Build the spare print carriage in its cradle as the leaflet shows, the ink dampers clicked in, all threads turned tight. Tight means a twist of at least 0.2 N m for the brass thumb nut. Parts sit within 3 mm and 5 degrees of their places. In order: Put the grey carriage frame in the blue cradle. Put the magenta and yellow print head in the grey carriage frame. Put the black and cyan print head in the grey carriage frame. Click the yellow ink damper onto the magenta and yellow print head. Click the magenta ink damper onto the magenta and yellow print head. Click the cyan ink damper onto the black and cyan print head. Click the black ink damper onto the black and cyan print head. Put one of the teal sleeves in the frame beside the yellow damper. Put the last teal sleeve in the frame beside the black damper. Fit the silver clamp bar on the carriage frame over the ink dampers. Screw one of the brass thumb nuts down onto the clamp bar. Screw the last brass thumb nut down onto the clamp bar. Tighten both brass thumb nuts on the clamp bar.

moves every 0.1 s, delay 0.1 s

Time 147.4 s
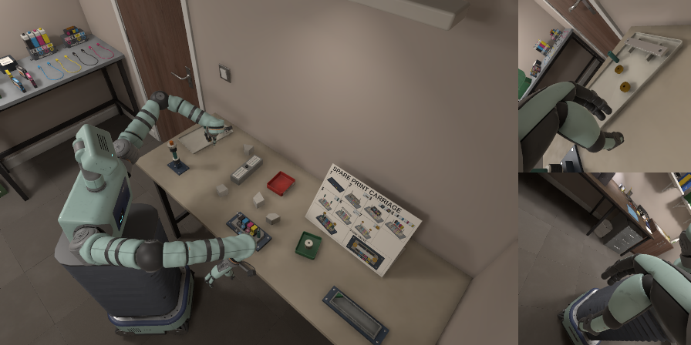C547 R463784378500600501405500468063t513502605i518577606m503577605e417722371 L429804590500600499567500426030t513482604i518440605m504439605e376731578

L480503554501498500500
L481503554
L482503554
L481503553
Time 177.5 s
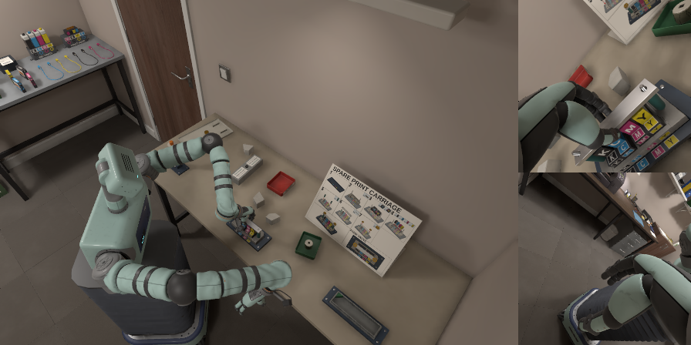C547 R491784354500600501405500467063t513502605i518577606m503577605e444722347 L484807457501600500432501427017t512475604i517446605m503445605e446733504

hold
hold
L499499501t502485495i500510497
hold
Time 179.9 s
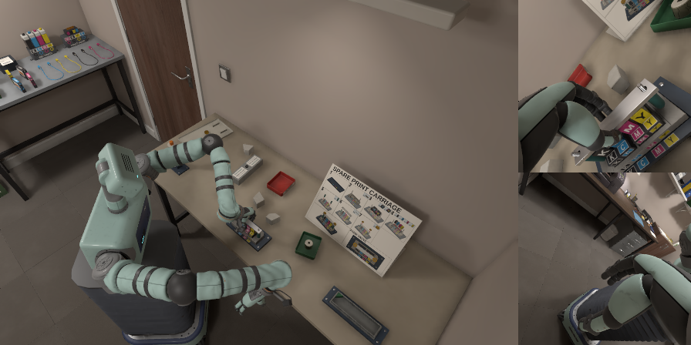C547 R491784354500600501405500467063t513502605i518577606m503577605e444722347 L484807457497600502431500427026t512479604i518441605m503441605e447733503

hold
Lm500499500
hold
L499498501
L498492501
L498484501500500499500
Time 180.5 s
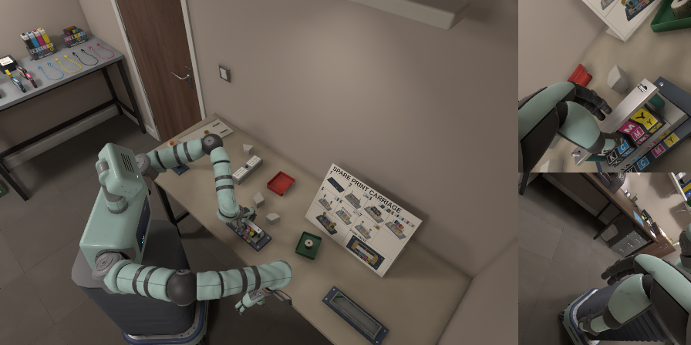C547 R491784354500600501405500467063t513502605i518577606m503577605e444722347 L484807457497600502431500427031t512482604i518439605m503439605e446732504

L499479500499500498500i500499500
L499477500498500498500
L498481501
L499490501
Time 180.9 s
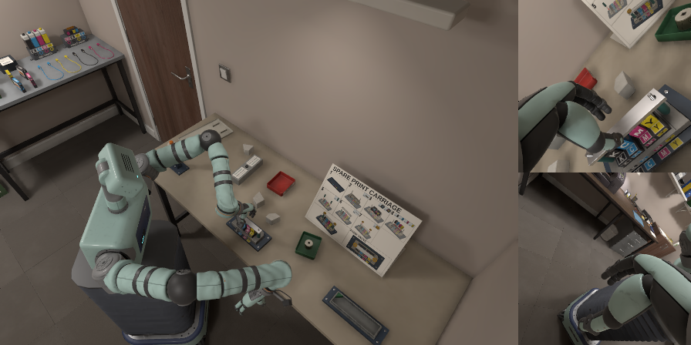C547 R491784354500600501405500467063t513502605i518577606m503577605e444722347 L484798457500600500431500427031t512482604i518438605m503439605e444727505

hold
hold
hold
Lt501501501i500499501
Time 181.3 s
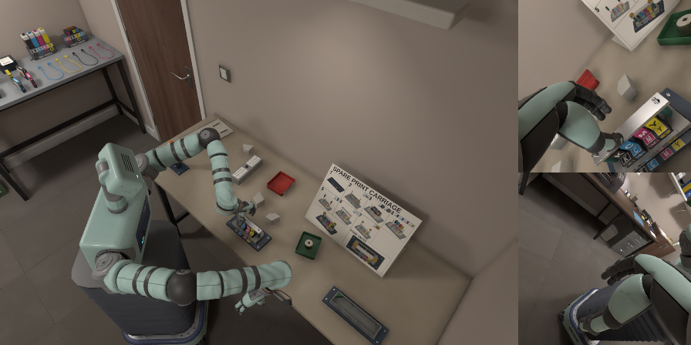C547 R491784354500600501405500467063t513502605i518577606m503577605e444722347 L484797457499600500431500427032t512482604i518438605m503439605e444727505

Lt501507502i499492502m500507497
Lt500517501i497483501m501518483
Lt500523499i495478498m502523467
Lt500521497i496482497m502516464
hold
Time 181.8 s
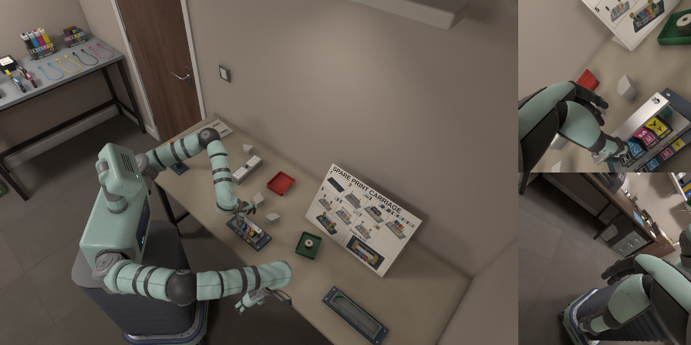C547 R491784354500600501405500467063t513502605i518577606m503577605e444722347 L484797457499600500431500427050t513502605i514418606m504461580e444727505

Li499496499m500502492
Lm500500496
hold
L497499507500496499500t500490501i500505501
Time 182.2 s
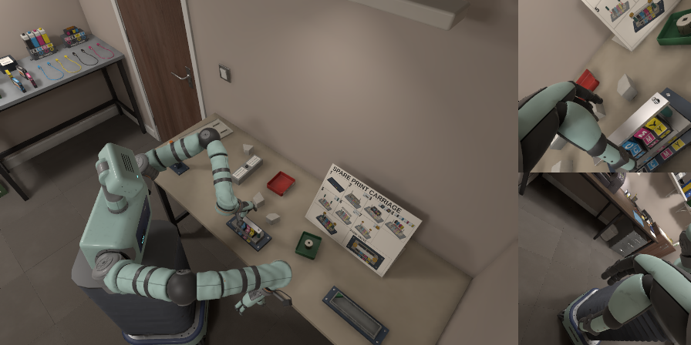C547 R491784354500600501405500467063t513502605i518577606m503577605e444722347 L484797457499600500431500427061t513510603i513411604m505464563e444727505

L495501519500490499500t500484501i500511501
L492503533500484500500t500485501i500511501
L489504545500478500500t500487500i500513500
L487505551500474500500t500487500i500513500
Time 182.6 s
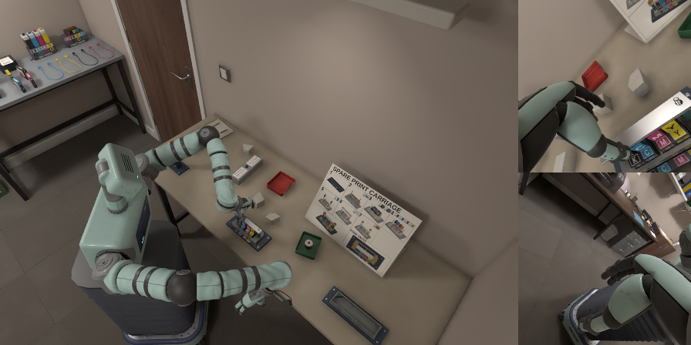C547 R491784354500600501405500467063t513502605i518577606m503577605e444722347 L482799467500600500446500416040t513495604i513423605m505463562e442727513

L487505554500472501500t500493500i500512500e489508530
L487506555500471501500t500495500i500505500
L487506556501471500500i500504500
L487506556501471500500t500498500
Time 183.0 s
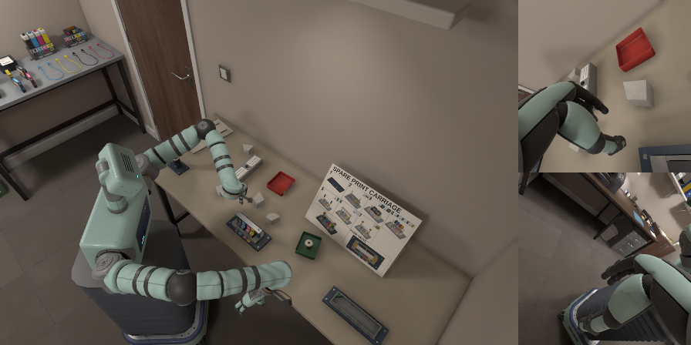C547 R491784355500600501405500467063t513502605i518577606m503577605e444722347 L477802491500600499486499401024t513486604i513435605m505463562e435729527

L487505555501471500500t500498500i500505500
L486505555501471501500t500499500i500501500
L487506555500472500500
L486506555500472500500
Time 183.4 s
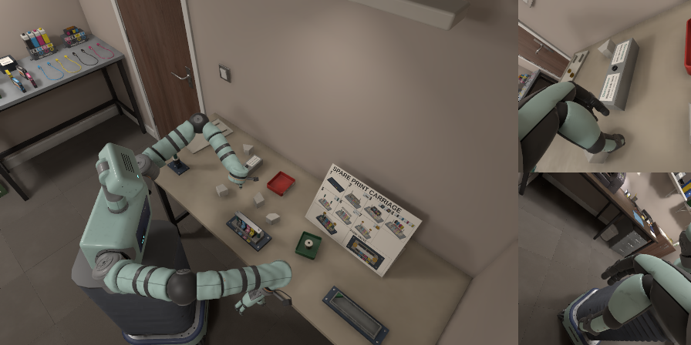C547 R491784355500600501405500467063t513502605i518577606m503577605e444722347 L471805516500600500531500405021t513484604i513438605m505463562e426732539

L485505554501471500500
L483503553501471500500
L480502552501472500500
L476502551501472500500
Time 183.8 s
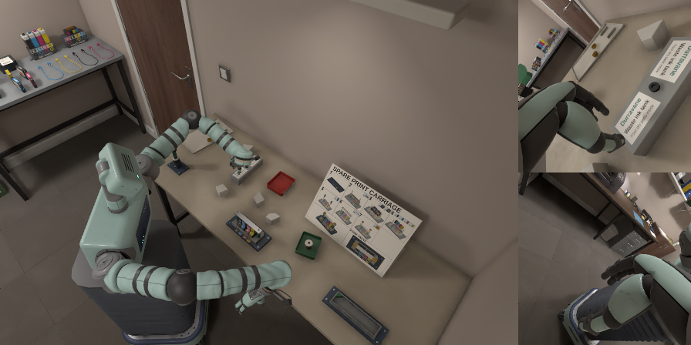C547 R491784355500600501405500467063t513502605i518577606m503577605e444722347 L465807540500600499569500427022t513484604i513437605m505463562e416735548

L473501550500472500500
L472499549500472500500
L470498547501472500500
L469498546501478500500
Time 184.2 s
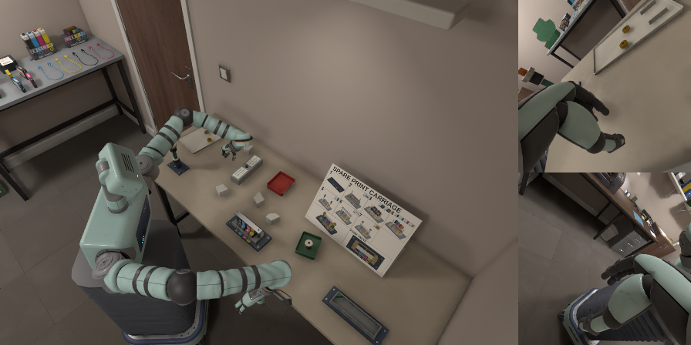C547 R491784355500600500405500467063t513502605i518577606m503577605e444722347 L453808563500600499593500464022t513484604i513437605m505463562e406736554

L469499547501487500500
L469498547501494500500
L469498546
L469499546
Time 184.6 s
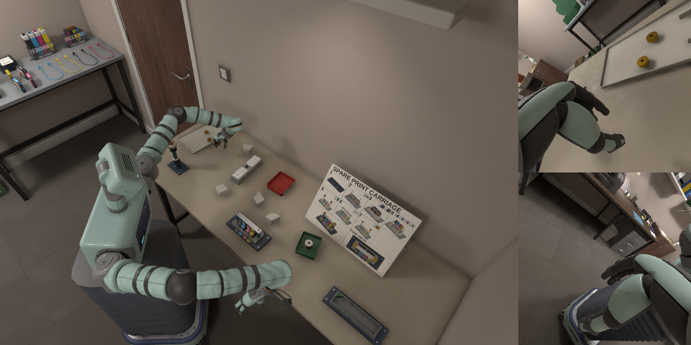C547 R491784355500600500405500467063t513502605i518577606m503577605e444722347 L439808585500600499598500482022t513484604i513437605m505463562e397737558

L469500546
L471505544
L474513540
L480518530
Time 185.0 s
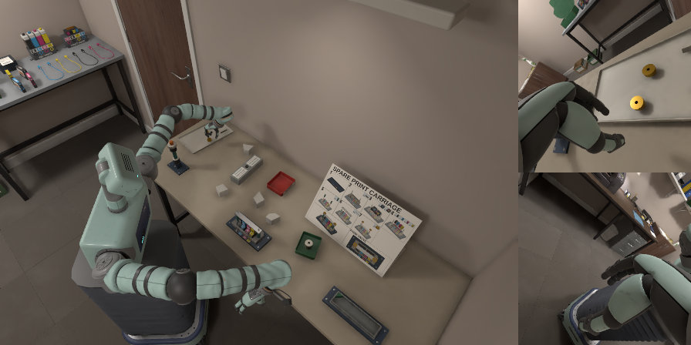C547 R491784355500600500405500467063t513502605i518577606m503577605e444722347 L426811605500600499598500482022t513484604i513437605m505463562e395740559

L489521515
L496517505
L499507500
hold
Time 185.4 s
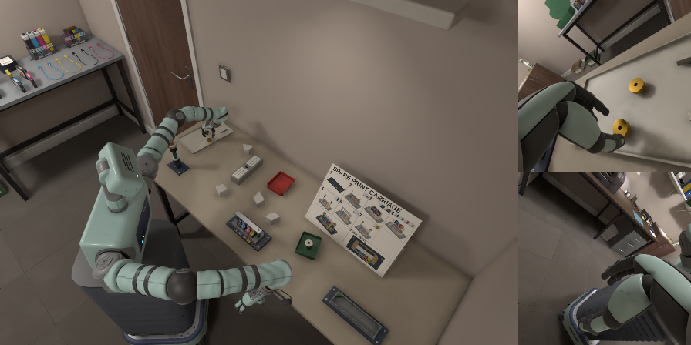C547 R491784355500600500405500467063t513502605i518577606m503577605e444722347 L422819612500600499598500481022t513484604i513437605m505463562e397745559

hold
L499498499
L499501499
L499507497
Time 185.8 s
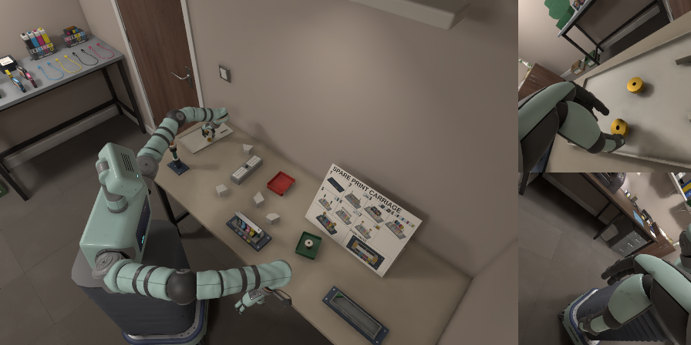C547 R491784355500600500405500467063t513502605i518577606m503577605e444722347 L422819612500600500598500481022t513484604i513437605m505463562e397745559

L499510497
L499509498
L499505498
hold
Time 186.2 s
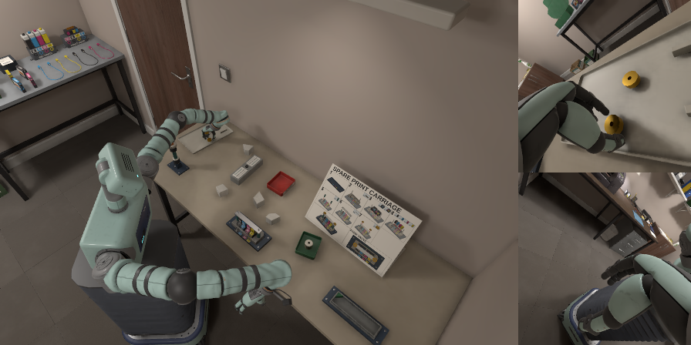C547 R491784355500600500405500467063t513502605i518577606m503577605e444722347 L422824611500600500598500481022t513484604i513437605m505463562e398747559

hold
hold
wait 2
L499498497
L499497497
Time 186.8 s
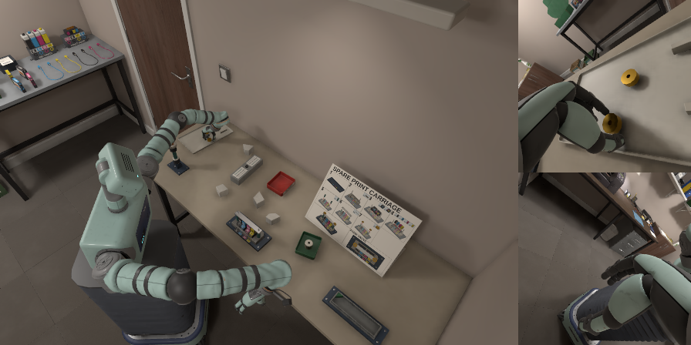C547 R491784355500600500405500467063t513502605i518577606m503577605e444722347 L422824611500600500598500481022t513484604i513437605m505463562e398747559

hold
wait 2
Lt500495500i500505500
hold
Li500505500
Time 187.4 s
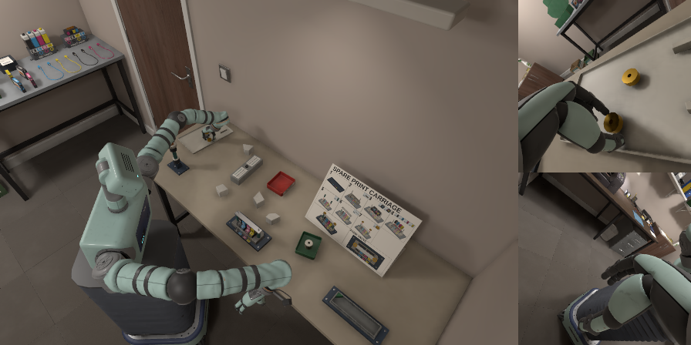C547 R491784355500600500405500467063t513502605i518577606m503577605e444722347 L422824611500600500598500481018t513482604i513440605m505463562e398747559

Lt500496500i500505500
Lt500496500i500505500
Lt500500499i500501500
Lt500496499i500504499
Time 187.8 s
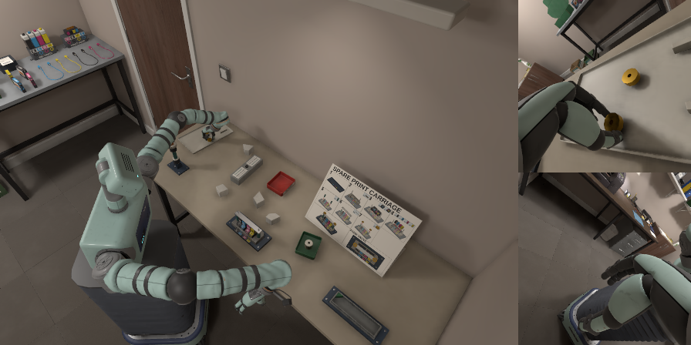C547 R491784355500600500405500467063t513502605i518577606m503577605e444722347 L422824611500600500598500481013t513479605i513443606m505463562e398747559

Lt501492498i501508497m500500498
Lt501489498i501511497m500500497
hold
L499491498500498500500t501489497m500500497
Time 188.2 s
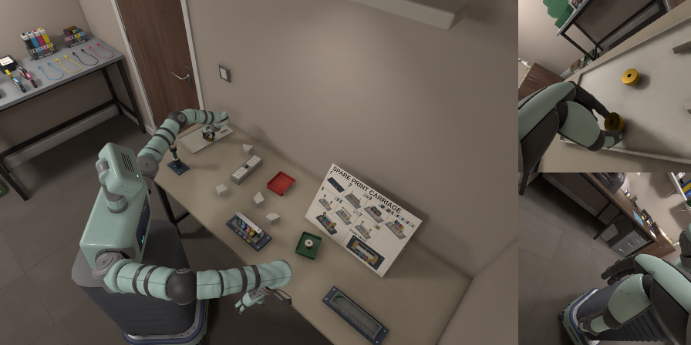C547 R491784355500600500405500467063t513502605i518577606m503577605e444722347 L422824611500600500598500481011t513478604i513445605m505463560e398747559

L499478498500493500500t501488497i502511497
L501465496500484500500m500500497
L503453493501475500500i502512496
L508450485500469500500m500500497
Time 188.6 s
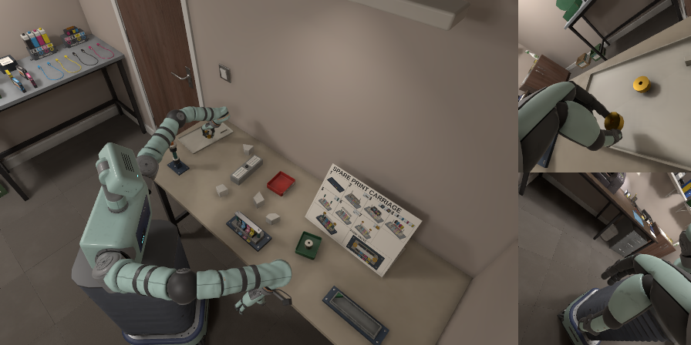C547 R491784355500600500405500467063t513502605i518577606m503577605e444722347 L423813610500600500600500499011t513477604i513445605m505463557e398743558

L515453475500466500500
L521462465500465501500
L526475457499464501500i502511497m500499498
L529487452499464500500
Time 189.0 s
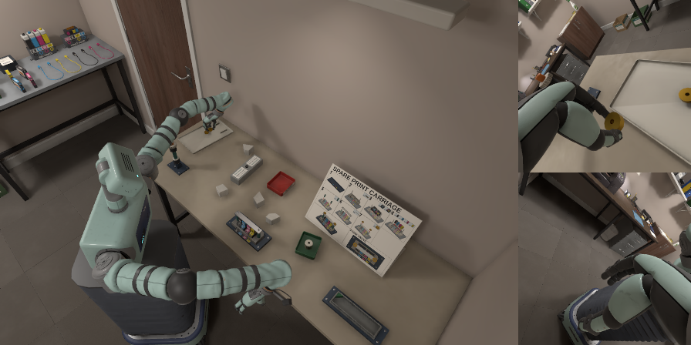C547 R491784355500600500405500467063t513502605i518577606m503577605e444722347 L431795599500600501588500548011t513478604i513446605m505463554e403739556

L530495450500465500500
L529498450499465500500
L529499450499464500500
L530498450499464500500
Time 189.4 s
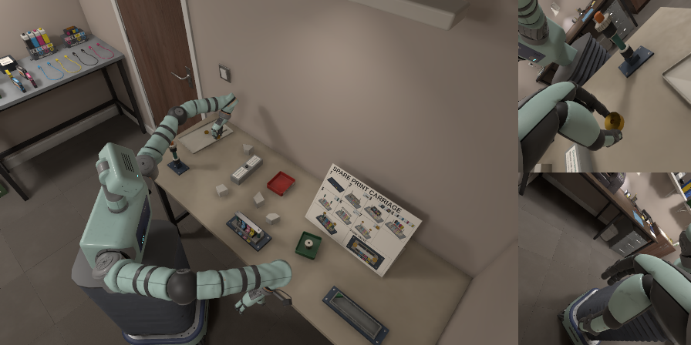C547 R491784355500600500405500467063t513502605i518577606m503577605e444722347 L444794578499600501551500586011t513478604i514445605m505462553e398739558

L530497449499464499500
L530498448499469499500
L529498448499478499500
L528498447499487499500e508498497
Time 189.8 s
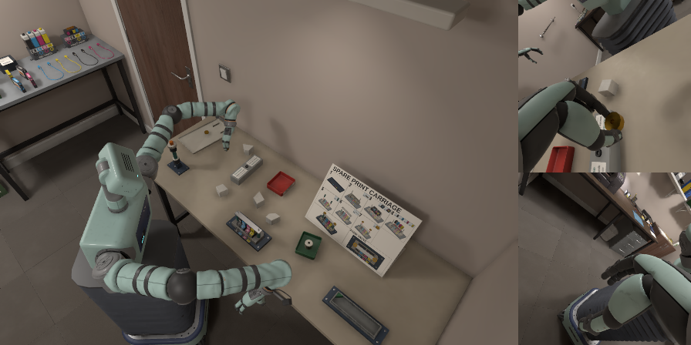C547 R491784355500600500405500467063t513502605i518577606m503577605e444722347 L458794556499600501506499600011t513477604i514445605m505462553e394738559

L526498445499494499500
L522498444
L518498443
L516498441
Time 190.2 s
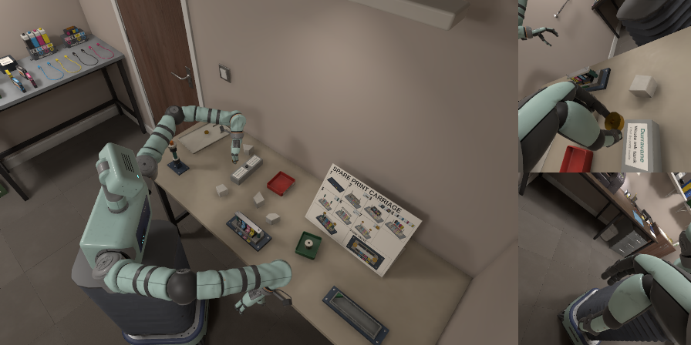C547 R491784355500600500405500467063t513502605i518577606m503577605e444722347 L469793533499600501497499600011t513477604i514445605m505462553e400738557

L514498440
L512498440
L512498440
L513499441
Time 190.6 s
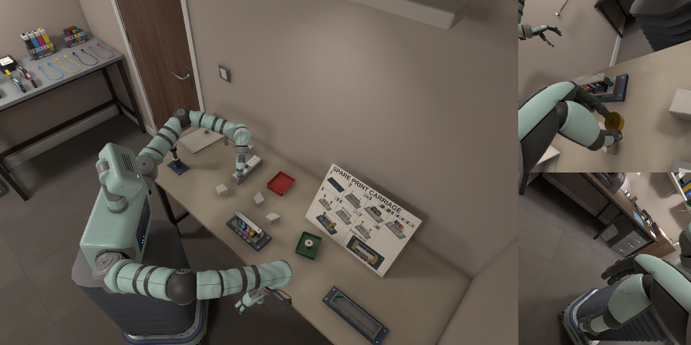C547 R491784355500600500405500467063t513502605i518577606m503577605e444722347 L475793507499600501497499600011t513477604i514445605m505462553e411740553

L513499441e533503480
L512499440
L511498440
L511500442
